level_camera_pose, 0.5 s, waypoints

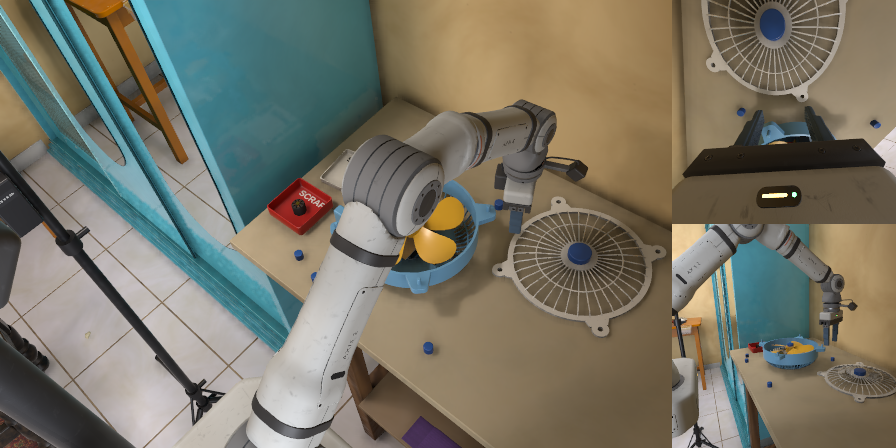R 191 955 735, 0 100 1, -31 1 -95, 58. Camera 1095, -12 78 61, 99 16 0
R548739434500600501469501405058

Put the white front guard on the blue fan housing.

R575747427501600501499501400058
